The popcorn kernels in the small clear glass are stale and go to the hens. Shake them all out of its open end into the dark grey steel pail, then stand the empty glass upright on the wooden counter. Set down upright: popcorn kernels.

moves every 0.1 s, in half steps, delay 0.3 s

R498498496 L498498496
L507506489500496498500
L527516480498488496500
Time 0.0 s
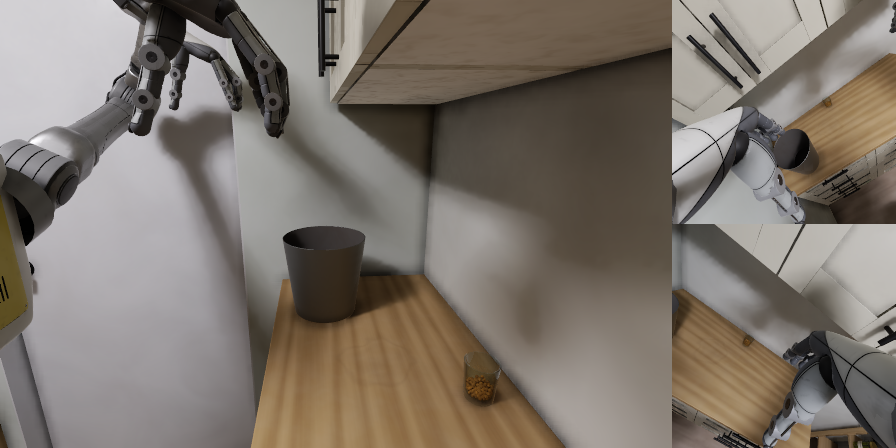C515 R469500336500600500600500508104t509490633i525612635m507613635r489613631e442466248 L433487432500600500400500492104t509510633i525388635m506387635r489387631e364481490

L548532466496480494500
L565544455495474492500
L574552450495470490500
L578554450495470488500
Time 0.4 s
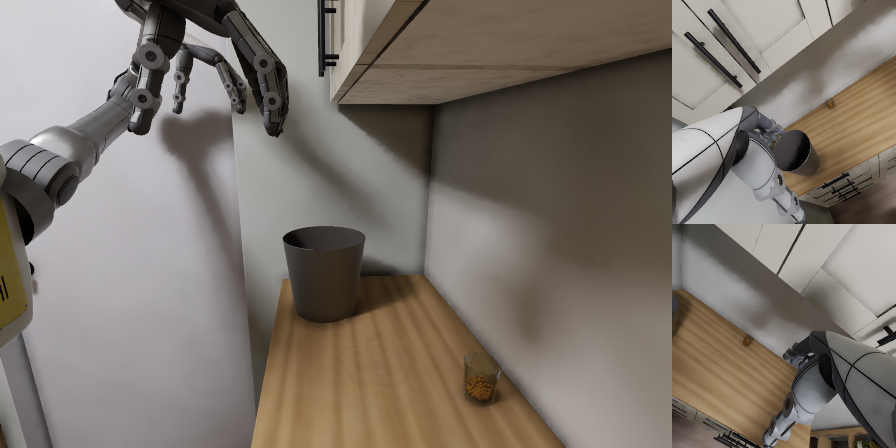C515 R469499336500600500600500508104t509490633i525612635m507613635r489613631e441466248 L437489430502600499401501487104t509510633i525388635m506387635r489387631e366480490

L576554450493470487500e559454463
L574556450493470487500e565454457
L572556450493470487500e573456452
L575560452491472485500e580464448
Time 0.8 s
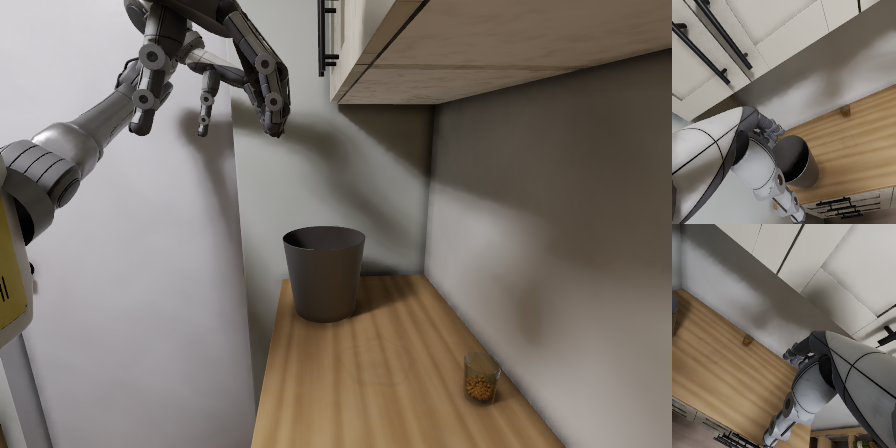C515 R470500335500600500600500508104t509490633i525612635m507613635r489613631e441466248 L453501420508600496406507466104t509510633i525388635m506387635r489387631e376472485

L575560454491472485500
L575564456489472485500
L573564458487472483500
L571566460486474481500
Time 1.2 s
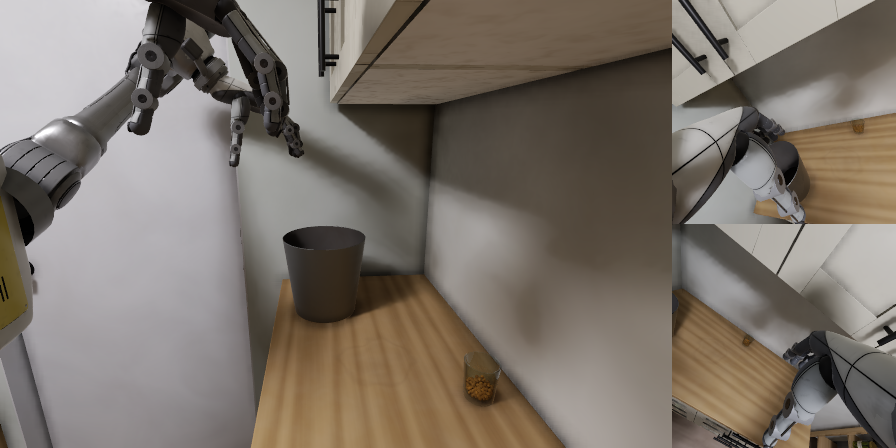C515 R469499335500600500600500508104t509490633i525612635m507613635r489613631e441466248 L470513410518598493416512447104t509510633i525388635m506387635r489387631e390463475

L569568459486474481500e589500433
L569568459486474481500
L569570459486472481500
L567572461488472479500
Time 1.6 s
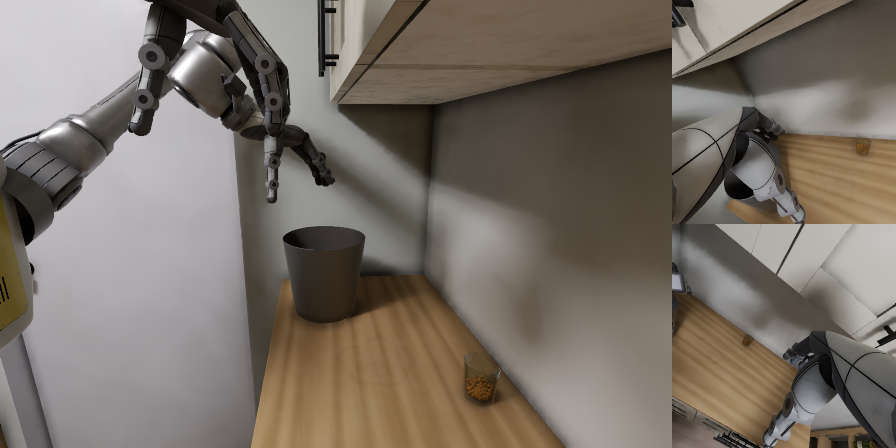C515 R470500335500600500600500508104t509490633i525612635m507613635r489613631e441466248 L486527402531595490430515431104t509510633i525388635m506387635r489387631e408460464

L567574461486474479500
L565574461486474477500
L563574461486472477500
L561574459486472475500
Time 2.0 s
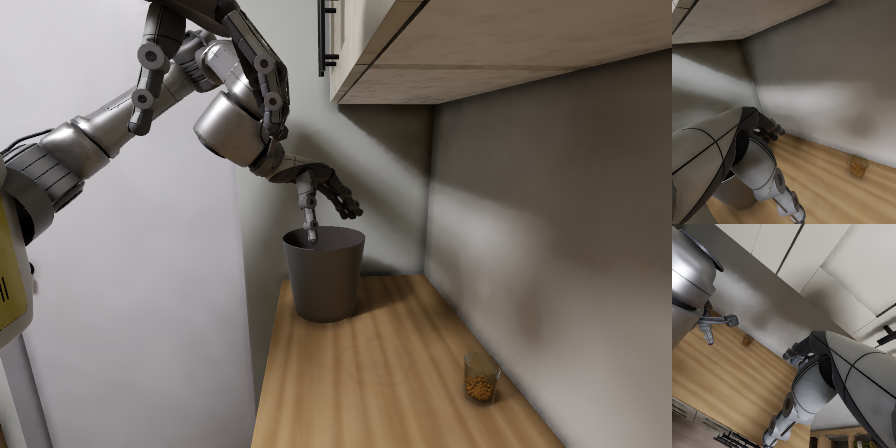C515 R470500335500600500600500508104t509490633i525612635m507613635r489613631e441466248 L501542394545589489446516417104t509510633i525388635m506387635r489387631e427464449

L559574459486472475500e572570416
L557574461488474475500
L553572462490474473500
L551570464490472473500
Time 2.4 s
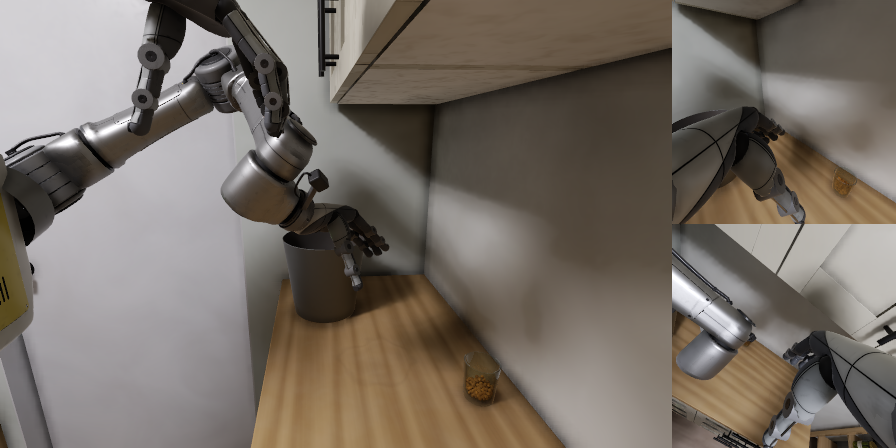C515 R470500335500600500600500508104t509490633i525612635m507613635r489613631e441466248 L516557385560579490466514407104t509510633i525388635m506387635r489387631e444475433

L550568466488472473500
L550568470488474473500
L546564472488476473500
L544560475490476473500
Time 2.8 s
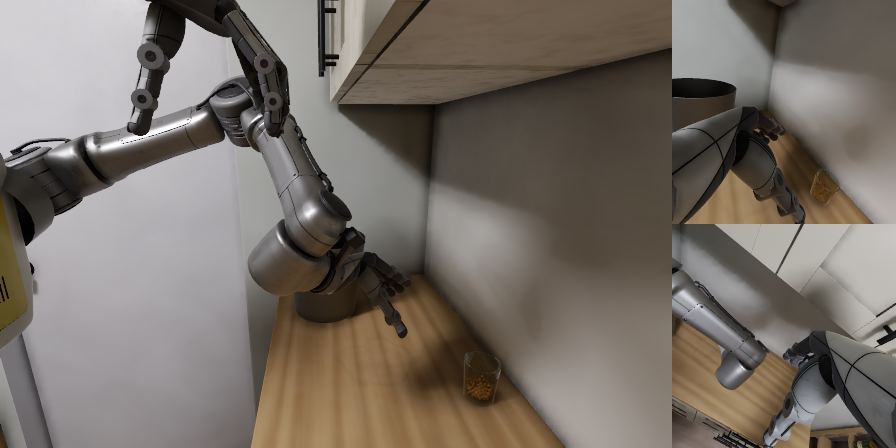C515 R470500335500600500600500508104t509490633i525612635m507613635r489613631e441466248 L528572378575566498488511401104t509510633i525388635m506387635r489387631e456491417

L537550481490480477500
L527538488493484483500
L516522495495490488500
L506508500
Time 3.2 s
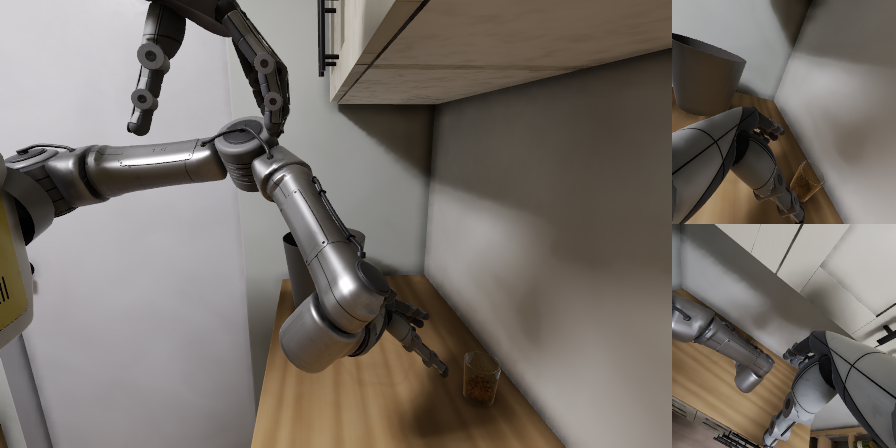C515 R470500335500600500600500508104t509490633i525612635m507613635r489613631e441466248 L539585372585552508507504400104t509510633i525388635m506387635r489387631e462510402

hold
hold
hold
hold
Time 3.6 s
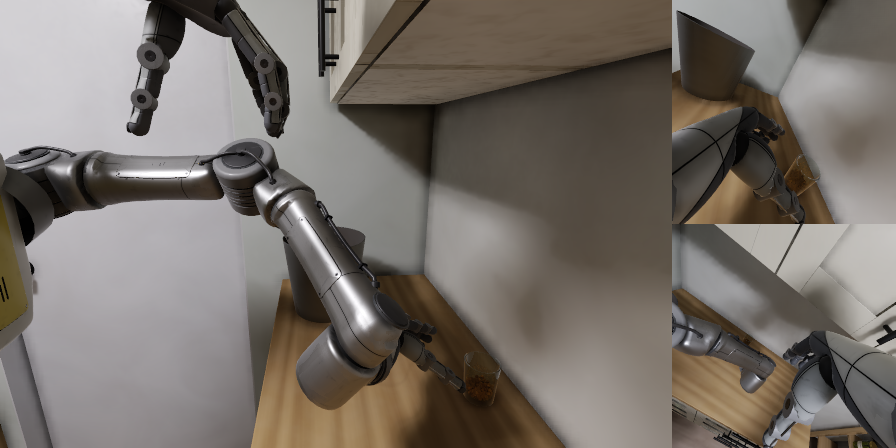C515 R470500335500600500600500508104t509490633i525612635m507613635r489613631e441466248 L543589371588546511513500401104t509510633i525388635m506387635r489387631e462519395

hold
L496496504
L496494504
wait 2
L500500502500500498500
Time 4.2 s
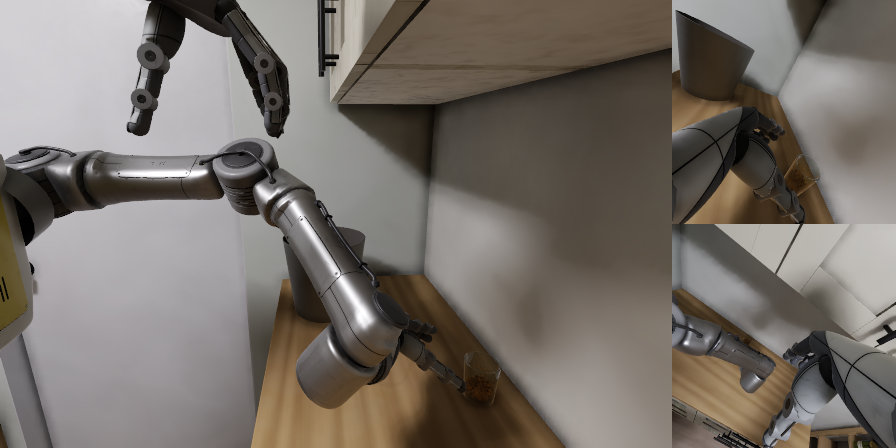C515 R470500335500600500600500508104t509490633i525612635m507613635r489613631e441466248 L543589371588546511512500401104t509510633i525388635m506387635r489387631e462519395

L515510509501500492500t501496501i500504501m500504500r500504500
L533524517501500484500t500497501i500502501m500501500r500506500
L552538524502500480500t500489503i500506502m500504501r500507500
L562548525502500478500t500498500i500501500m500502500r500501500
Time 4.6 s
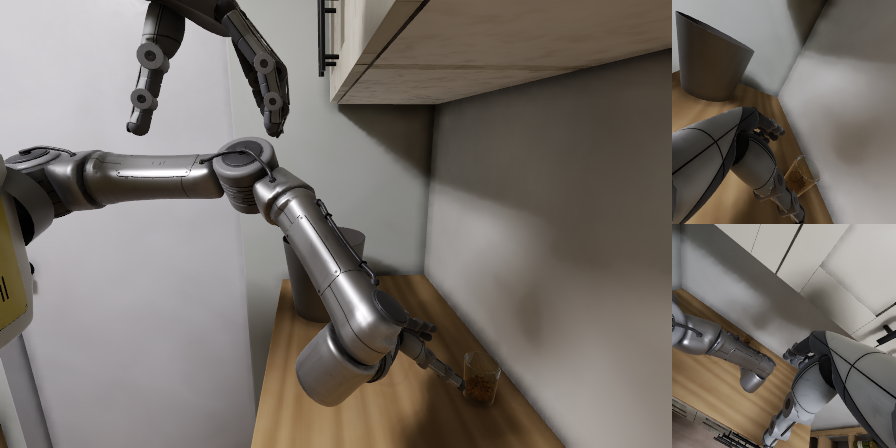C515 R470500335500600500600500508104t509490633i525612635m507613635r489613631e441466248 L543589371588546511512500401104t509510633i525388635m506387635r489387631e462519396

L558548520502500480500t500498500i500503500m500505500r500502500
L547542512501500484500t500500499i500502499m500505500r500505500
L531530508t501495499i500506499m500507500r500509500
R494498502 L519520507t501492500i500508500m500509500r500511500
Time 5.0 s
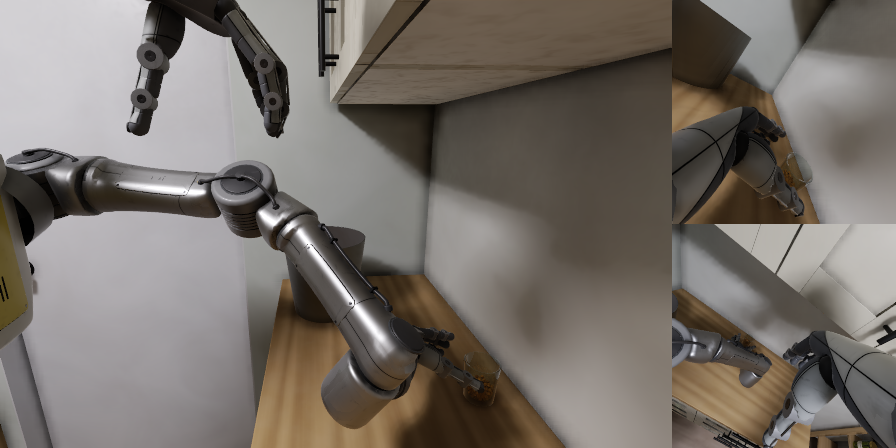C515 R470500335500600500600500508104t509490633i525612635m507613635r489613631e441466248 L553596375593534512513500401094t510502635i525393636m506391636r489393631e461531391

Lt502491500i500510500m500510500r500505500
Lt500498500i500502500m500501500r500503500
L496498502t500491500i500505500m500502500r500503500
Lt500500499i500501500m500502500
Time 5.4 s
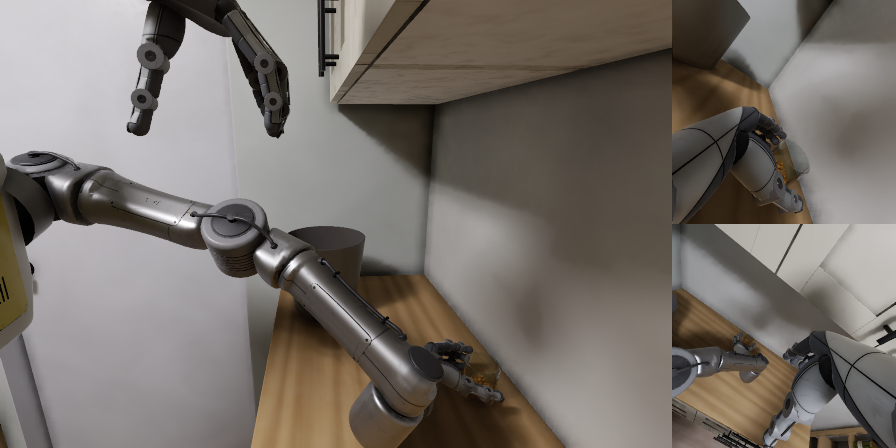C515 R470500335500600500600500508104t509490633i525612635m507613635r489613631e441466248 L562603377595528513513500401083t511499634i525399635m506399636r489401631e458544383

Lt500497500i500504500m500505500r500502500
Lt500496500i500503500m500503500
Lt501486500i500508500m500504500
Lt500501500i500499500m500501500
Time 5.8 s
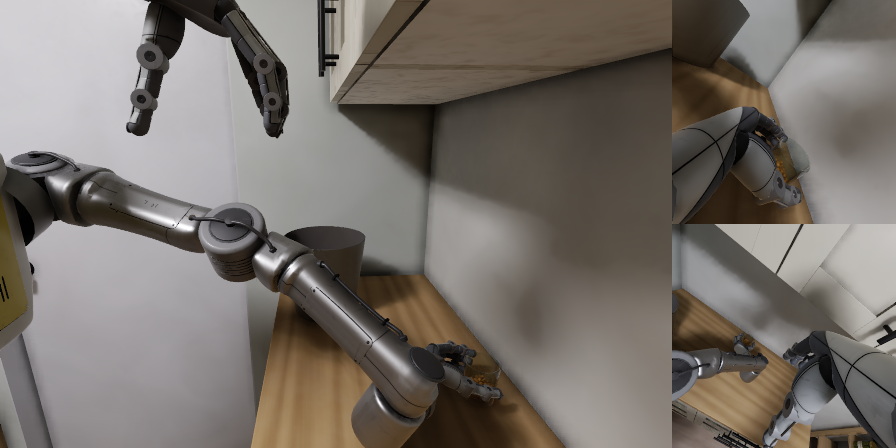C515 R469500335500600500600500508104t509490633i525612635m507613635r489613631e441466248 L562603377595528512513500401070t512491634i525405636m506404636r489406631e458544383

L494496502t499504500i500498500
Lm500499500
hold
hold
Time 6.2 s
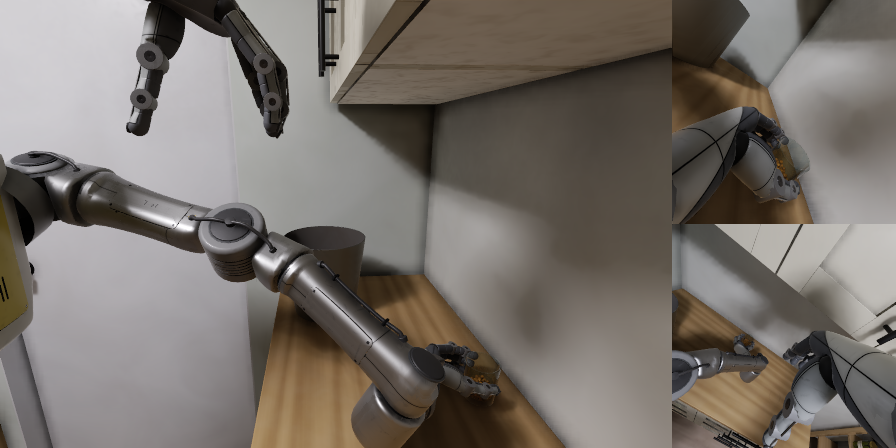C515 R469500335500600500600500508104t509490633i525612635m507613635r489613631e441466248 L562603377595528512513500401058t513484634i525410636m506408636r489406631e458544383

Lt500499500i500501500m500502500r500502500
Lt501496500i500504500m500505500r500505500
Lr500505500
Li500504500m500505500r500505500
Lt501497500i500504500m500505500r500505500
Lt501496500i500505500m500505500r500505500
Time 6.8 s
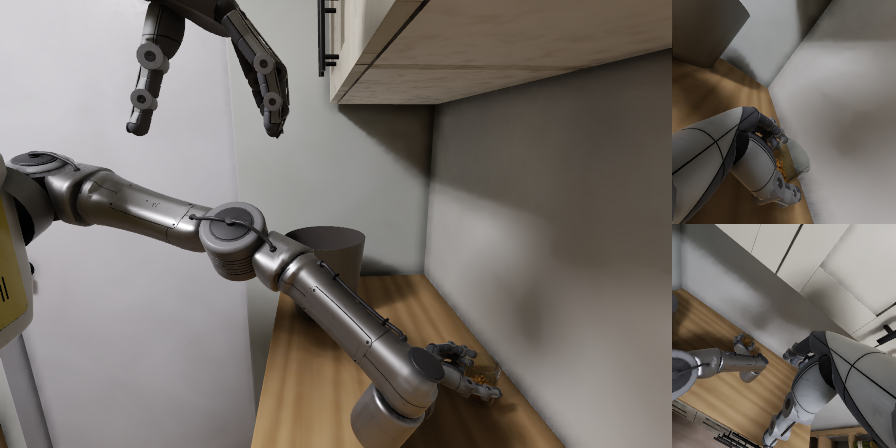C515 R470500335500600500600500508104t509490633i525612635m507613635r489613631e441466248 L562603377595528512513500401065t512490634i525408636m506409636r489408631e458544383

Li500505500m500506500r500505500
Lt501496500i500505500m500506500r500505500
Lt501496500i500505500m500506500r500505500
Lt500500499i500506500m500500499r500505500
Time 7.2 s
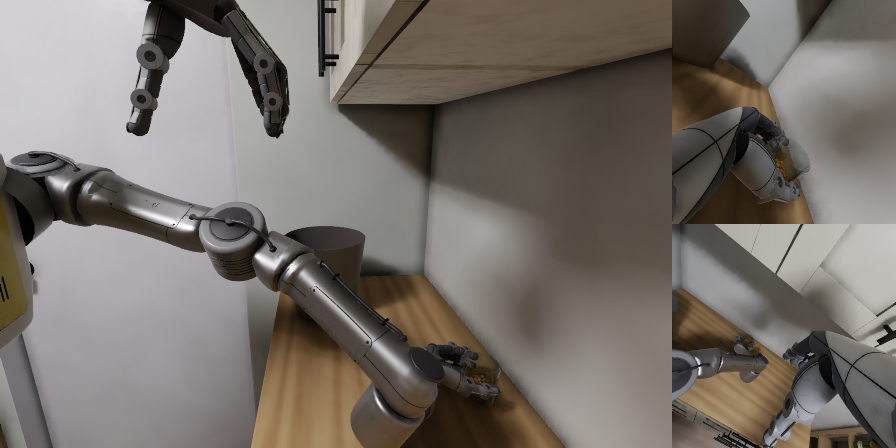C515 R470500335500600500600500508104t509490633i525612635m507613635r489613631e441466248 L562603377595528512513500401055t513486634i525414636m506416636r489415631e458544383

Lt500495499i500503499m500502499r500505500
Lt501486498i500506498m500504498
Lt502477497i499509498m500507499
Lt502476496i499510498r500503499
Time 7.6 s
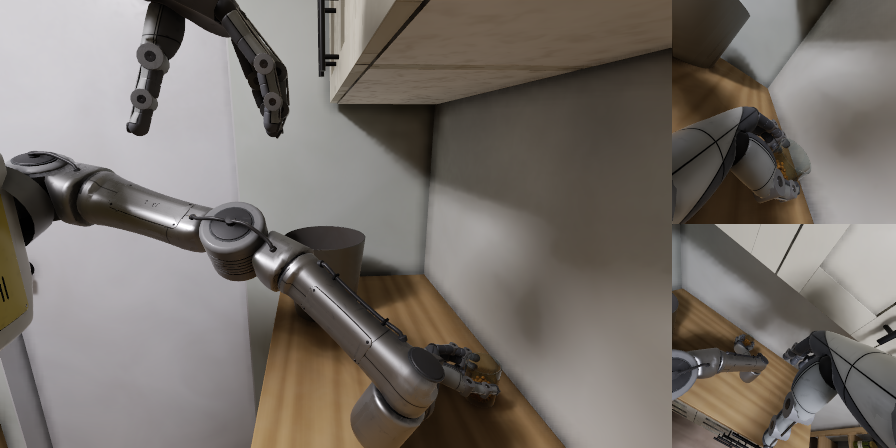C515 R469500335500600500600500508104t509490633i525612635m507613635r489613631e441466248 L562603377595528512513500401050t513485634i525418636m506419636r489421631e458544383

L494494504t502476496i499511498m500507498
L494480504t502477496i499512498m500508498r500504499
L492460507t502478496
L489434513t502477496
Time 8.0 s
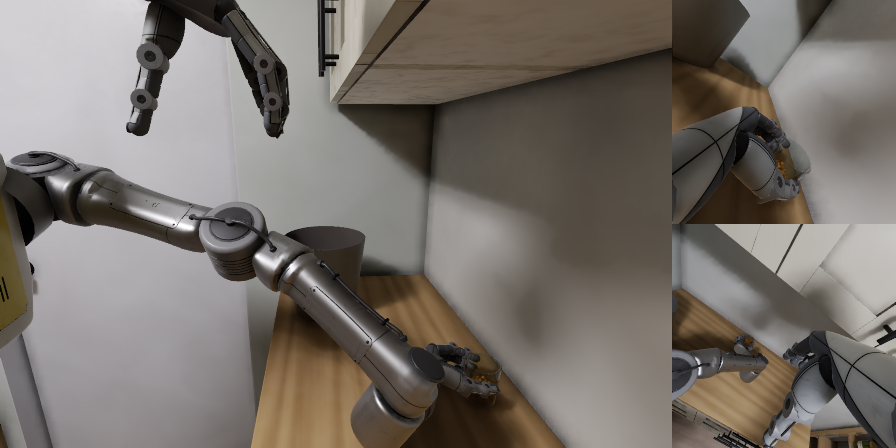C515 R470500335500600500600500508104t509490633i525612635m507613635r489613631e441466248 L562603377595528512513500401047t513483634i525419635m506420636r489422632e458544383

L480418522t502477496
L471406534t502477496
L461404545502500502500t502477496
L452408554504500506500t502477496
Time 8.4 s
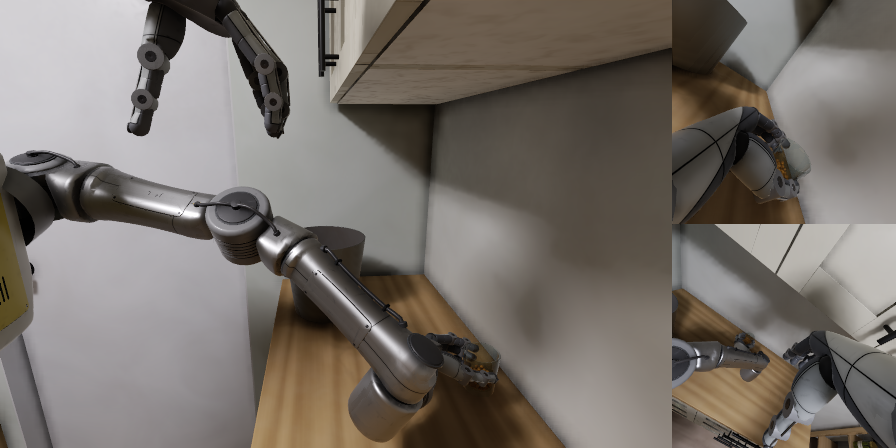C515 R470500335500600500600500508104t509490633i525612635m507613635r489613631e441466248 L561596378595528512513500401047t513483634i525419635m506420635r489422631e460536388

L448414558505498510500t501477496
L452430554507496512500t501477496
L461448543507496512500t501477496
L478472526505498510500t501477496
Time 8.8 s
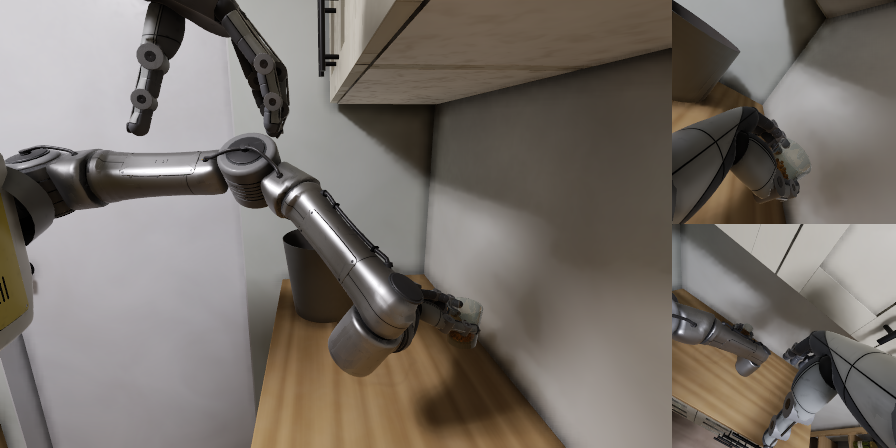C515 R470500335500600500600500508104t509490633i525612635m507613635r489613631e441466248 L553578386595529512512501401047t513483634i525419635m506420635r489422631e462514402

L491488511502498504500t501477496
L498496502t501477496
Lt501477496
Lt501477496
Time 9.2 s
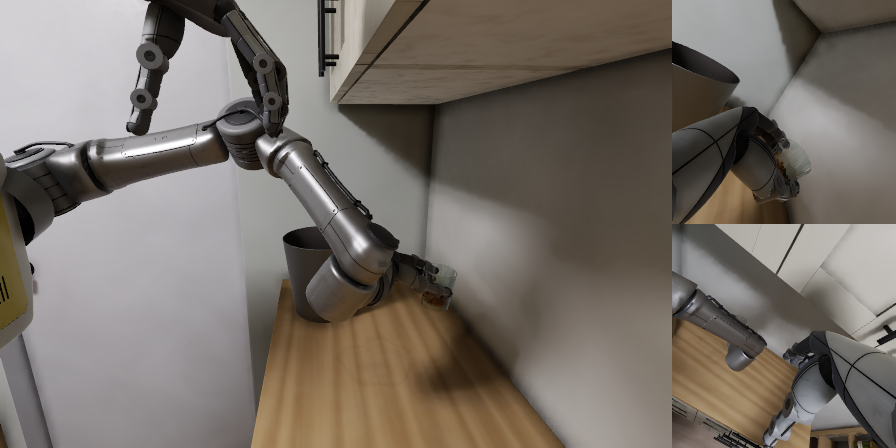C515 R469500335500600500600500508104t509490633i525612635m507613635r489613631e441466248 L545567395592536515513506401047t513483634i525419635m506420635r489422631e460501412

Lt501477496
L489490511500500502500t501477496
L476476526505498508500t501477496
L459460545507498513500t501477496
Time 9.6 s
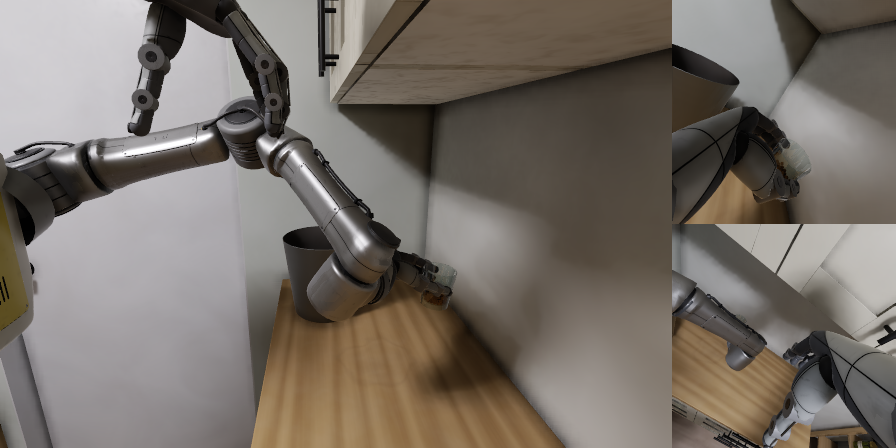C515 R470500335500600500600500508104t509490633i525612635m507613635r489613631e441466248 L546567395592536516514507401047t513483634i525419635m506420635r489422631e460501412

L442450561509496517500t501477496
L433446573510496519500t501477496
L432450577512496521500t501477496
L432454577512496521500t501477496i500511499
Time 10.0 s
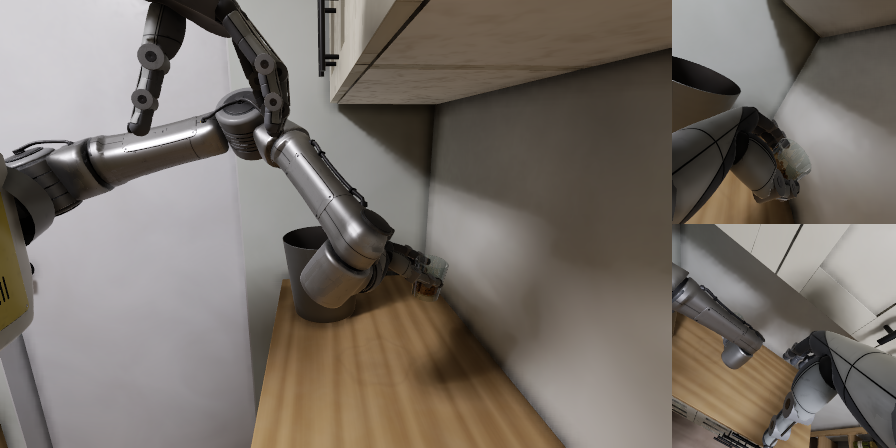C515 R470500335500600500600500508104t509490633i525612635m507613635r489613631e441466248 L543564398590539517514509401047t513483634i525419635m506420635r489422631e457496417

L432460577510494519500t501477496
L430464578509496517500t501477496
L428470580509496517500t501477496i499511498
L428472580509496517500t501477496
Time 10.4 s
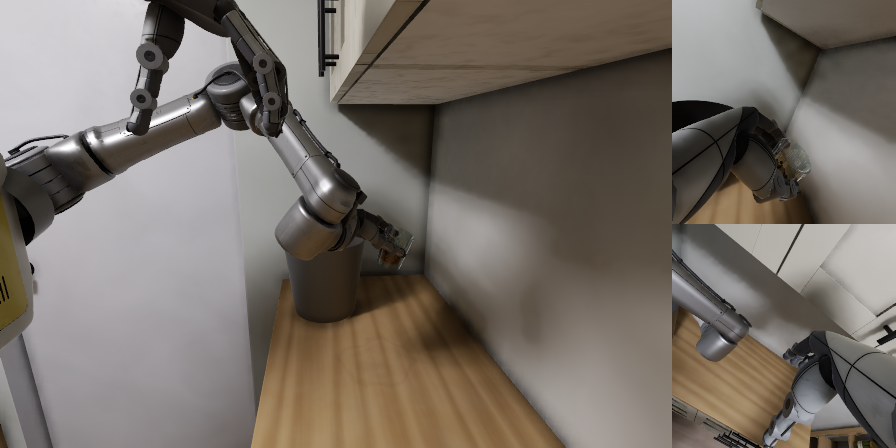C515 R469500335500600500600500508104t509490633i525612635m507613635r489613631e441466248 L527554415583551523514520403047t513483634i525419635m506420635r489422631e449482430

L428474580509496517500t501477496
L426478580509496515500t501477496
L426482582509494515500t501477496
L426486582507496515500t501477496
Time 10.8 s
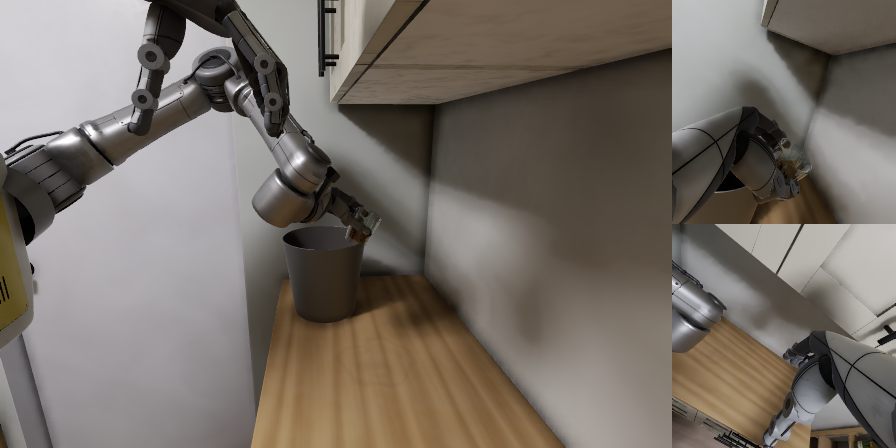C515 R470500335500600500600500508104t509490633i525612635m507613635r489613631e441466248 L512548432575560528513528405047t513483634i525419636m506420635r489422631e438473444

L426488582507496515500t501477496e432486557
L430492576509498515500t501477496e436490549
L439496565509498517500t501477496e443494542
L457500545510502521500t501477496e459504535
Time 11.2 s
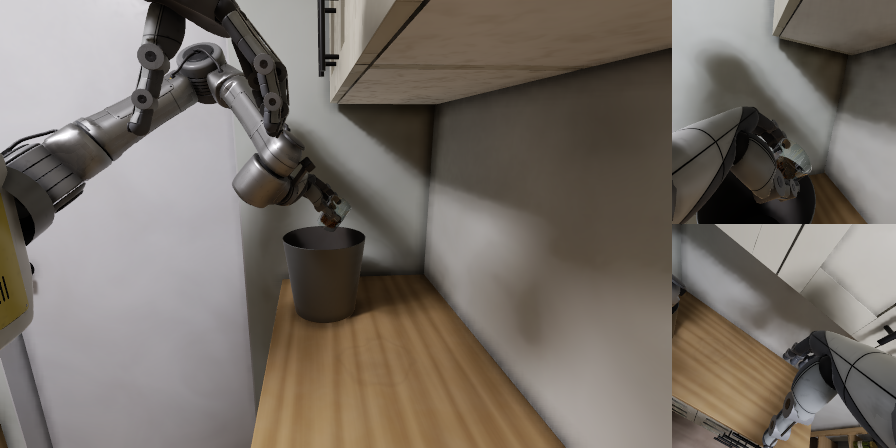C515 R469500335500600500600500508104t509490633i525612635m507613635r489613631e441466248 L499545447569565533512534407047t513483634i525419636m506420635r489422631e424468458

L480504522510506529500t501477496e480510524
L494508504513510533500t501477496e497510510
L498508500513512535500t501477496e502508504
L498506500513512535500t501477496e500510506
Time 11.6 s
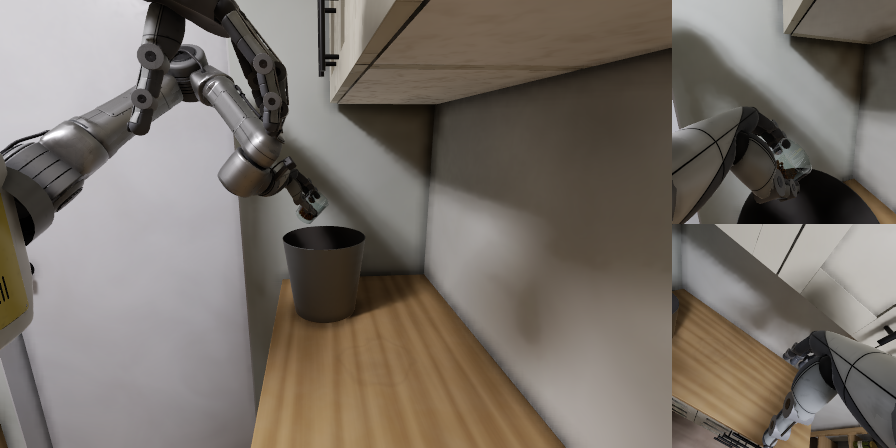C515 R469500336500600500600500508104t509490633i525612635m507613635r489613631e441466248 L485544462560571537508540409047t513483634i525419636m506420635r489422631e411467468

L498504500511512533500t501477496
L498504500511512533500t501477496
L500502500511512533500t501477496
L500502500513512535500t501477496e512502495
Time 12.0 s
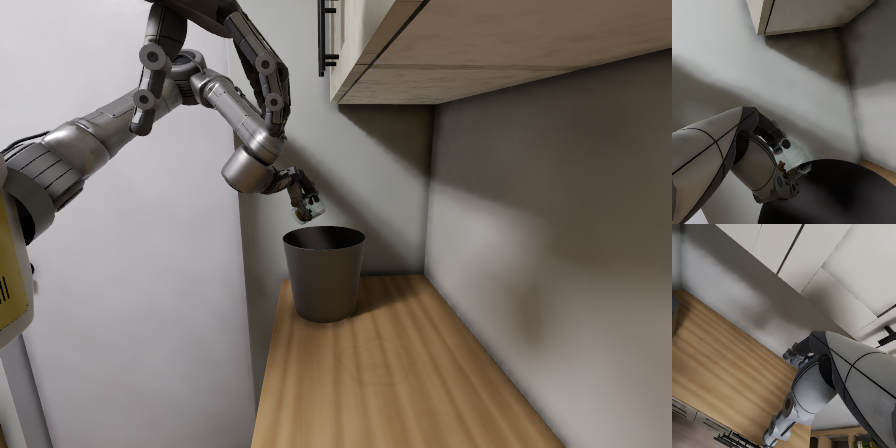C515 R470500335500600500600500508104t509490633i525612635m507613635r489613631e441466248 L483547464542581539488548413047t513483634i525419636m506420635r489422631e409469471

L502502498513512535500t501477496e512512503
L502502498511512533500t501477496
L502502500511512533500t501477496
L500500500511512533500t501477496
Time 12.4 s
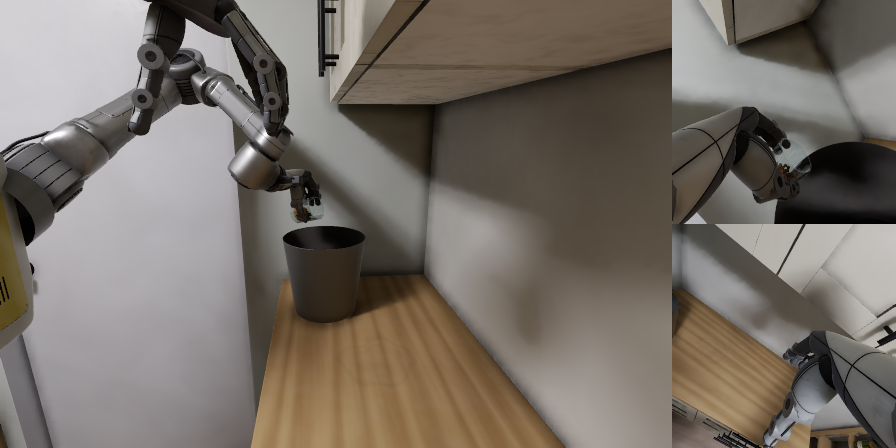C515 R469500335500600500600500508104t509490633i525612635m507613635r489613631e441466248 L483548465525587543468550419047t513483634i525419636m506420635r489422631e410468470

L502500498511512533500t501477496
L504498496511512533500t501477496e519502486
L504498498513512535500t501477496e520512494
L504500498513512535500t501477496
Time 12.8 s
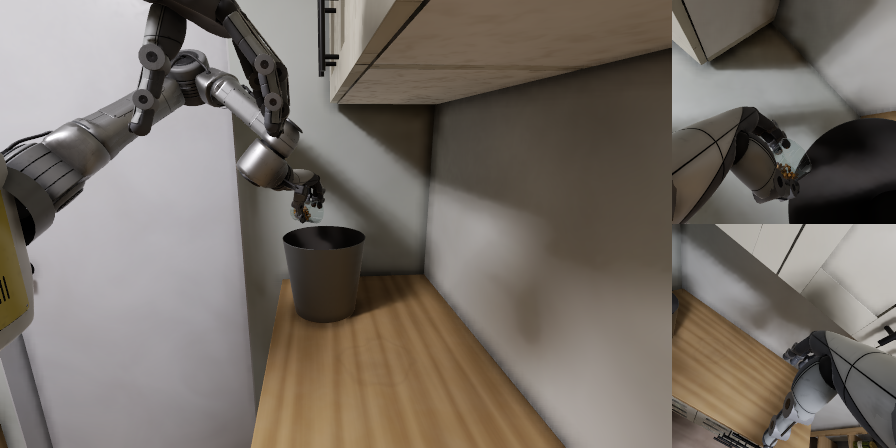C515 R470500336500600500600500508104t509490633i525612635m507613635r489613631e441466248 L483550465507587549450545426047t513483634i525419636m506420635r489422631e412469469

L504500500511512533500t501477496
L504498498511512533500t501477496
L502496496511512533500t502475495i499513497m500509498
L504496496513512533500t502475495
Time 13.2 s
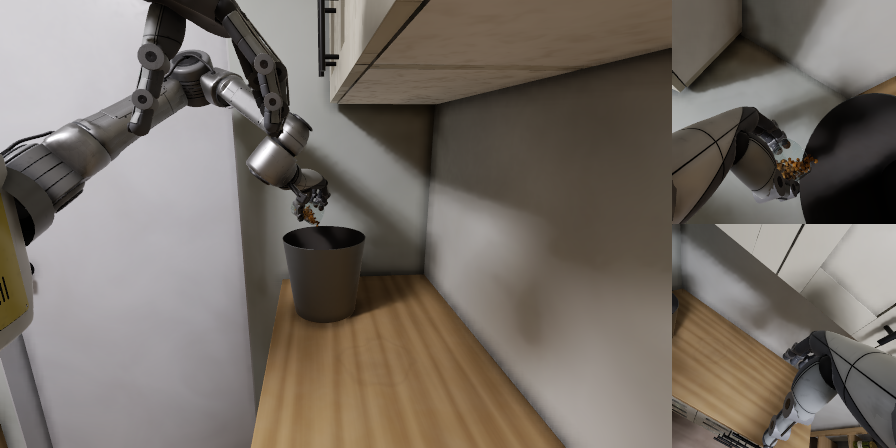C515 R469500335500600500600500508104t509490633i525612635m507613635r489613631e441466248 L484550466489582556433536435047t513483634i525419636m506420635r489422631e415469467

L506496496513512533500t502475495
L506498498511512533500t502475496
L504498498508510529500t502475496
L498486502508508521500t502475496
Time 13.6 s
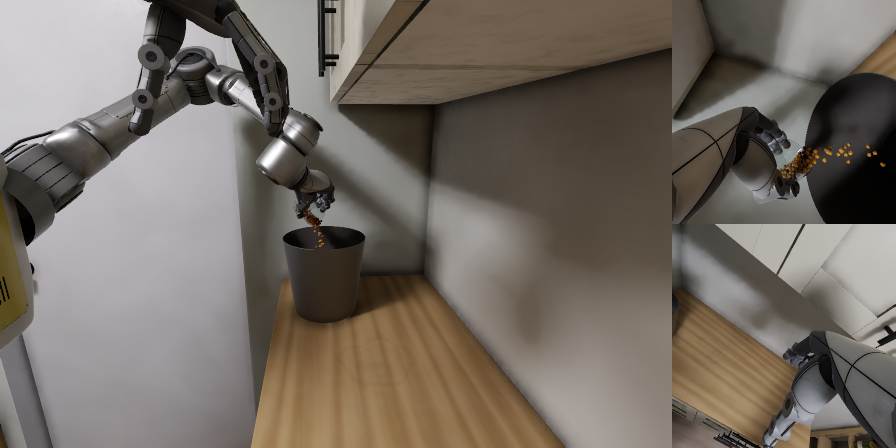C515 R469500335500600500600500508104t509490633i525612635m507613635r489613631e441466248 L484549466475573564421523444047t513483634i525420635m507421636r489422631e419469463

L491464511t502475495
L491472509500500502500t502475495
L498508494t502475495
Lt502475495
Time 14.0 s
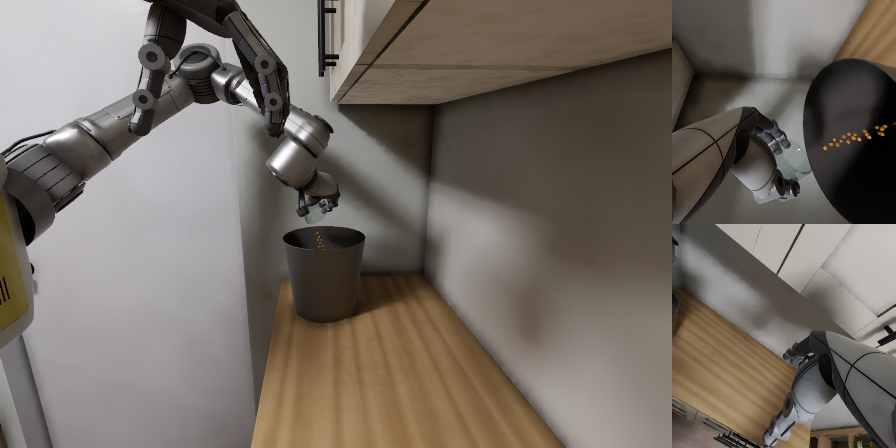C515 R470500335500600500600500508104t509490633i525612635m507613635r489613631e441466248 L485548466466562571413509451047t513484634i525420635m507421636r489422631e422468460

L498488502t502475495
L493466511t502475495
L489474509t502475495
Lt502475495
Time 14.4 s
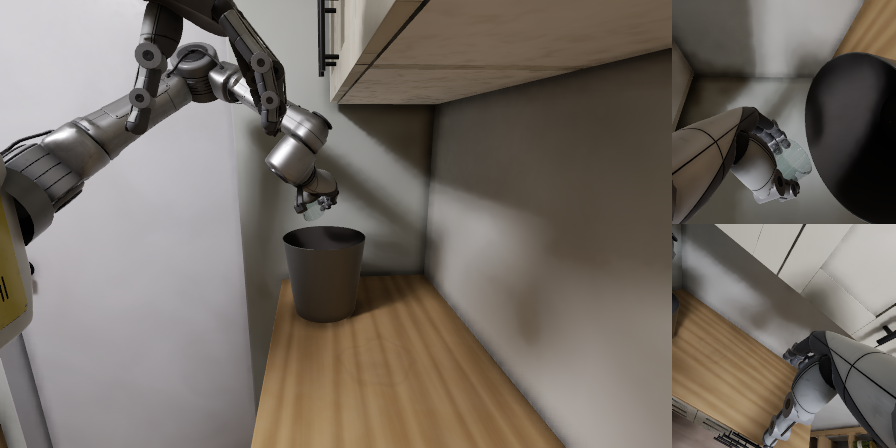C515 R469499336500600500600500508104t509490633i525612635m507613635r489613631e441466248 L484547466465562571413508451047t513483634i525420635m507421636r489422631e421468460

Lt502475495
L500498496t502475495
Lt502475495
Lt502475495
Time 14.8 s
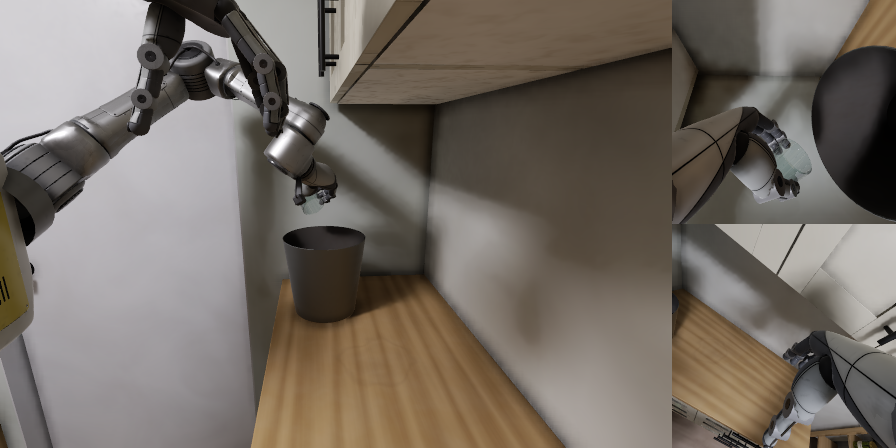C515 R469500335500600500600500508104t509490633i525612635m507613635r489613631e441466248 L484543468465562571413508451047t513483634i525420635m507421636r489422631e418466462

L498496496t502475495
L500496494t502475495
Lt502475495
Lt502475495
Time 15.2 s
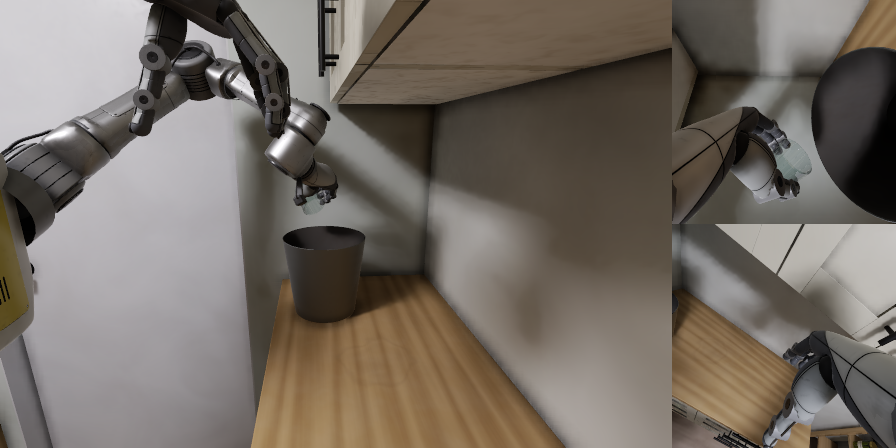C515 R470500335500600500600500508104t509490633i525612635m507613635r489613631e441466248 L484544468465562571413508451047t513483634i525420635m507421636r489422631e418466462

Lt502475495
Lt502475495
L500508494t502475495
L505528486t502475495
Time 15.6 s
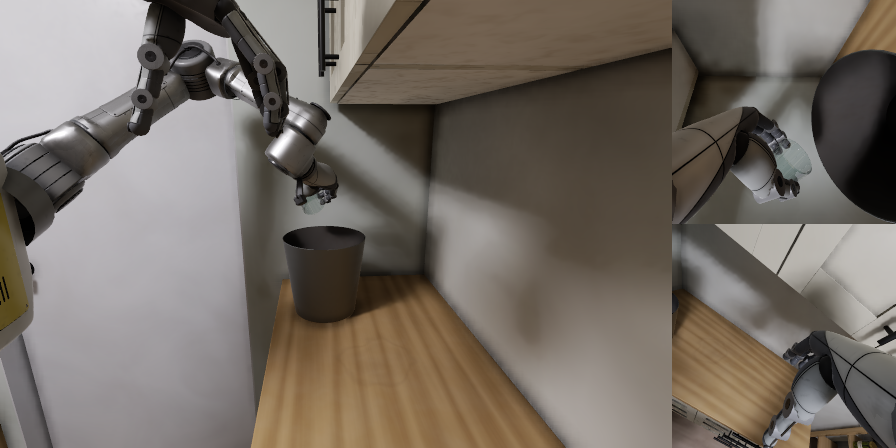C515 R469500335500600500600500508104t509490633i525612635m507613635r489613631e441466248 L484543467465562571413508451047t513483634i525420635m507421636r489422631e419466461

L507534483t502475495
L505520488t502475495
Lt502475495
L496498498t502475495
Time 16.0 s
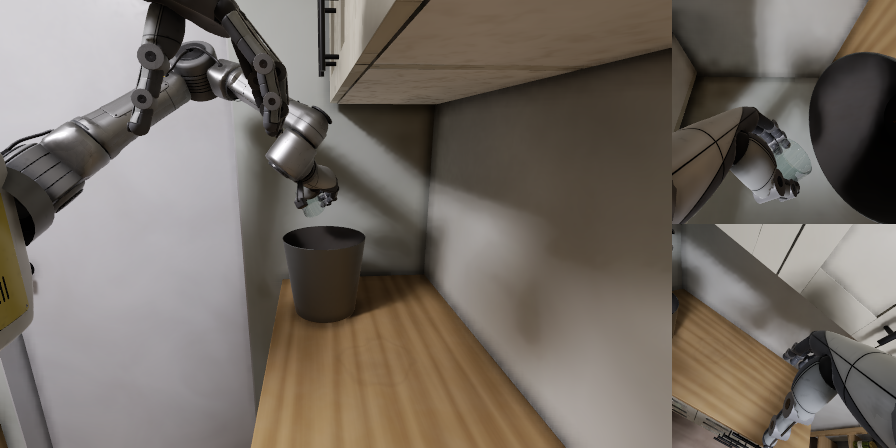C515 R469499335500600500600500508104t509490633i525612635m507613635r489613631e441466248 L485546466465562571413508451047t513483634i525420635m507421636r489422631e421467460

Lt502475495
Lt502475495
Lt502475495
L498496500t502475495
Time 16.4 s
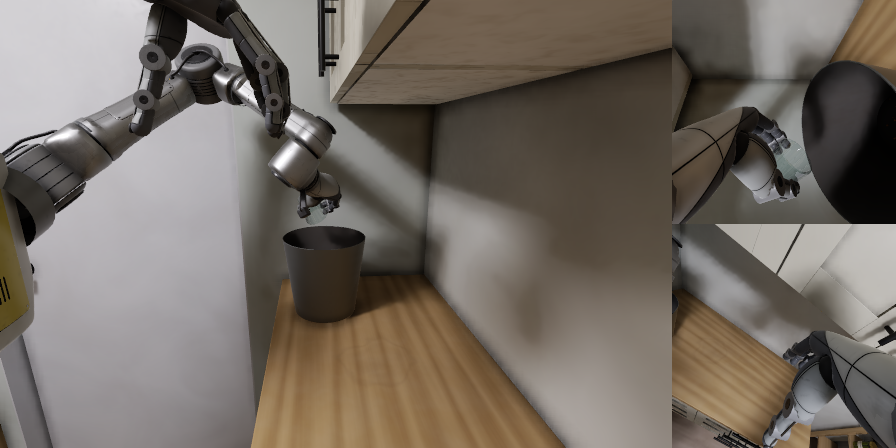C515 R470500335500600500600500508104t509490633i525612635m507613635r489613631e441466248 L486549465465562571413508451047t513483634i525420635m507421636r489422631e423469459

Lt502475495
Lt502475495
Lt502475495
L498498498502500500500t502475495
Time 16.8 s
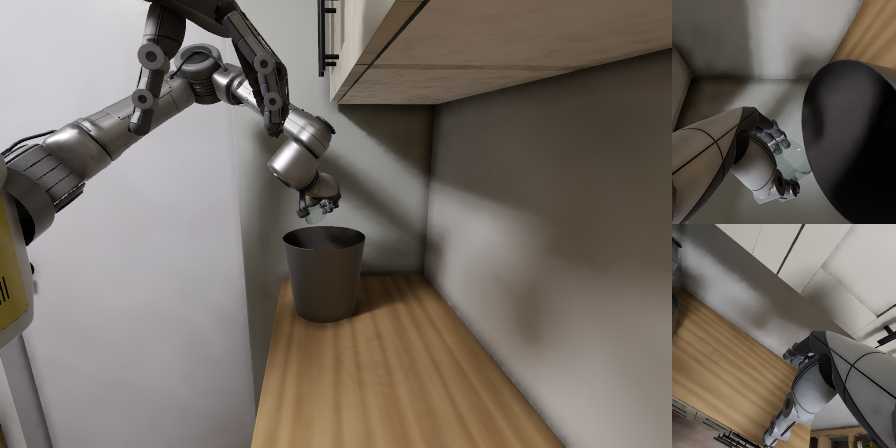C515 R470500335500600500600500508104t509490633i525612635m507613635r489613631e441466248 L486549465465562571413508451047t513483634i525420635m507421636r489422631e423469459

Lt502475495
L498496498498498494500t502475495
L500494496491496485500t502475495
L501494492486492473500t502475495
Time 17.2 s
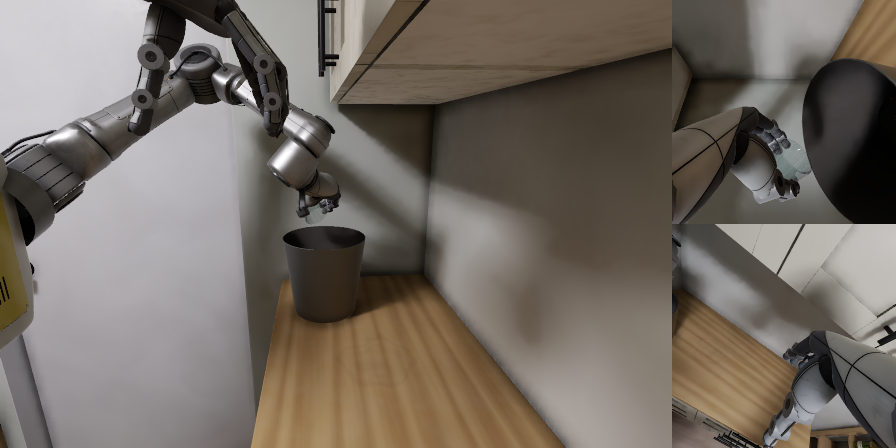C515 R469500335500600500600500508104t509490633i525612635m507613635r489613631e441466248 L485549465465562571413508451047t513483634i525420635m507421636r489422631e423469459

L507494487481490465500t502475495
L514494477479488460500t502475495
L524492468477486456500t502475495
L531494458476486454500t502475495
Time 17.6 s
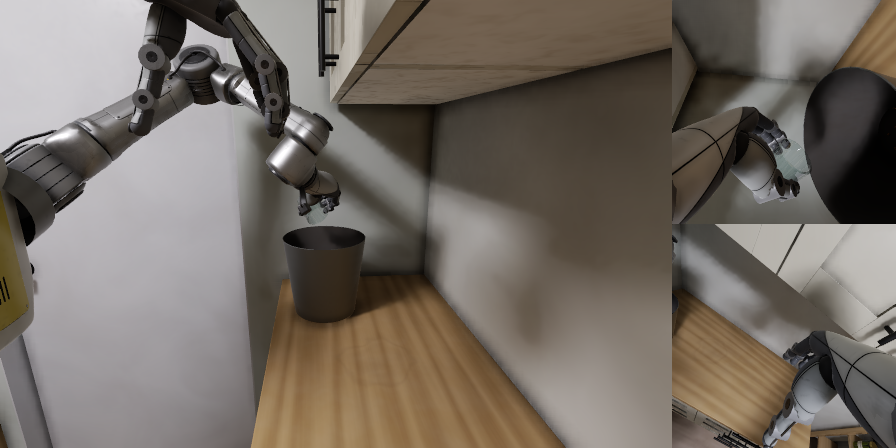C515 R470500335500600500600500508104t509490633i525612635m507613635r489613631e441466248 L486549465470569566416514448047t513483634i525420635m507421636r489422631e421469461

L538494449474486454500t502475495
L545498438474486454500t502475495
L553498430476486454500t502475495
L556500425479488456500t502475495
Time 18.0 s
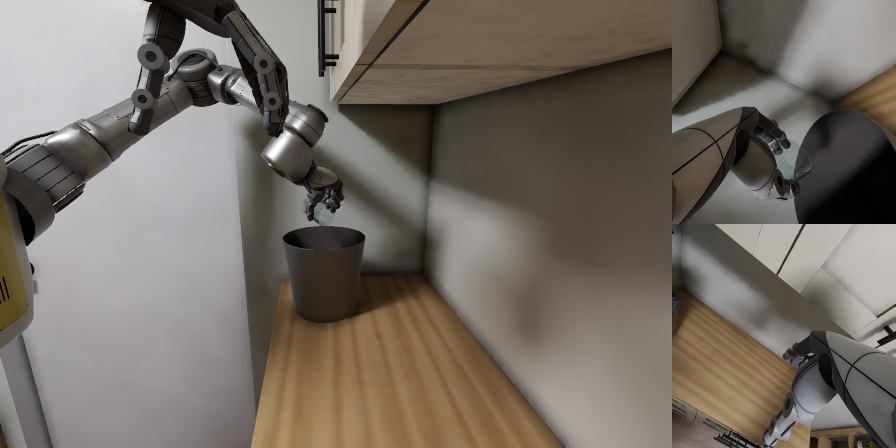C515 R469500336500600500600500508104t509490633i525612635m507613635r489613631e441466248 L492549458489585552429529436047t513483634i525420635m507421636r489422631e420470463

L560502421479488458500t502475495
L562506421479488460500t502475495
L562508419479490462500t502475495e556522446
L560510421481490463500t502475495e556524442
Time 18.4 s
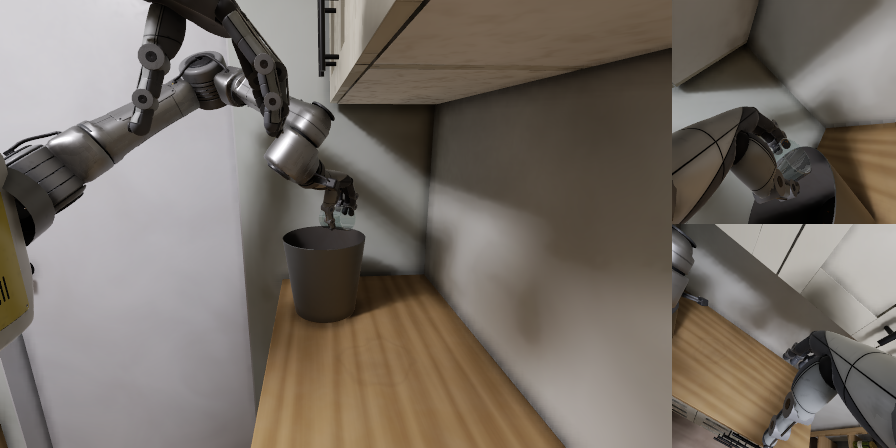C515 R469500335500600500600500508104t509490633i525612635m507613635r489613631e441466248 L504549444514592536447538424047t513483634i525420635m507421636r489422631e427472459

L560512421481490463500t502475495e555530438
L560516421481490465500t502475495
L562518421481492465500t502475495
L562524423483492465500t502475495
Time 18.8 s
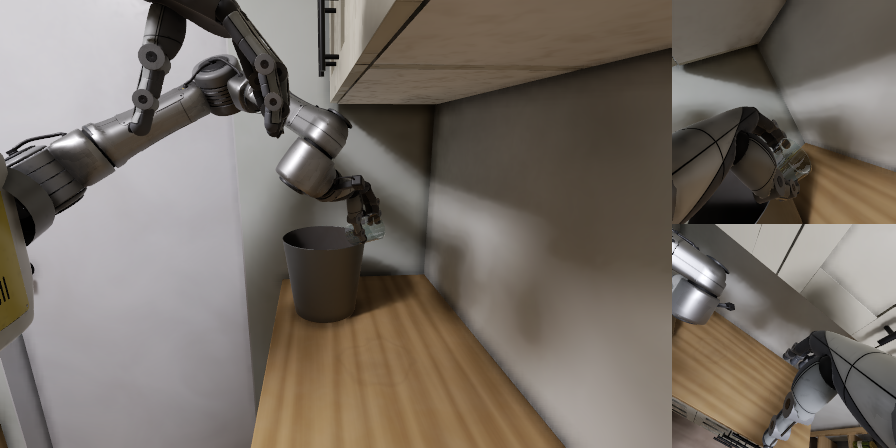C515 R470500335500600500600500508104t509490633i525612635m507613635r489613631e441466248 L519551427537590525464538415047t513484634i525420635m507421636r489422631e438476448

L560528423483490465500t502475495
L558534423481490465500t502475495
L556540425481490465500t502475495
L555550430481490463500t502475495
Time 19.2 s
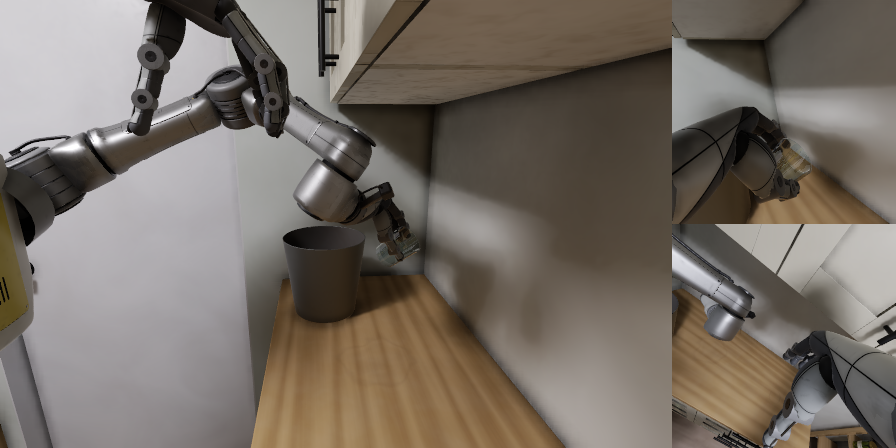C515 R470500335500600500600500508104t509490633i525612635m507613635r489613631e441466248 L534555410557581517480534408047t513484634i525420635m507421636r489422631e449485435

L553556434481490461500t502475495
L547568438481490461500t502475495
L542578445481490459500t502475495
L535588455481490459500t502475495
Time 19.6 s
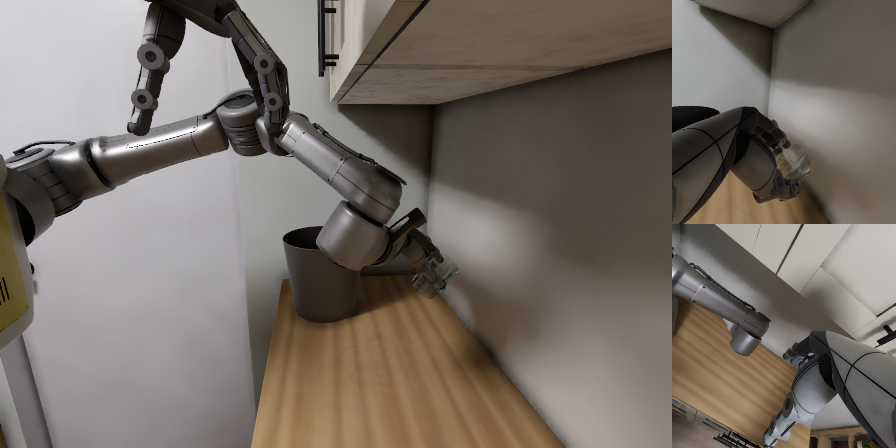C515 R470500335500600500600500508104t509490633i525612635m507613635r489613631e441466248 L547564394574566512495524403047t513483634i525420635m507421636r489422631e458498419

L527594464481490461500t502475495
L516594477486492471500t502475495
L509586487491496483500t502475495
L504572496495498490500t503475495
